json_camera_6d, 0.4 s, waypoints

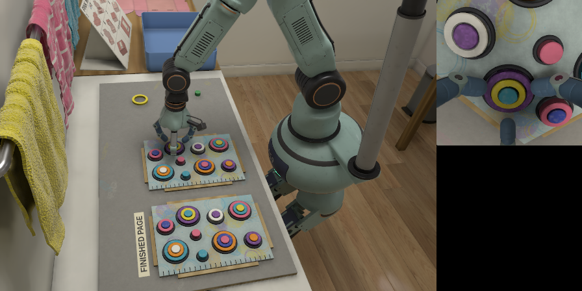R -136 -3 1163, -10 73 68, -85 30 -44, 51, tips 0 -34 136, 29 16 137, -30 15 136. Base. Camera 839, 9 -73 -68
{"arm": {"position": [-0.136, -0.003, 1.163], "rotation": [0.523, 0.618, -0.587, -0.847, 0.298, -0.441], "gripper": 0.051, "thumb": [0.000, -0.034, 0.136], "index": [0.029, 0.016, 0.137], "middle": [-0.030, 0.015, 0.136]}, "base": [0.000, 0.000, 0.000]}

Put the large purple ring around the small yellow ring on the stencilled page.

{"arm": {"position": [-0.126, -0.050, 1.118], "rotation": [0.579, 0.566, -0.586, -0.815, 0.386, -0.433], "gripper": 0.054, "thumb": [0.000, -0.035, 0.136], "index": [0.030, 0.017, 0.136], "middle": [-0.031, 0.017, 0.136]}, "base": [0.000, 0.000, 0.000]}
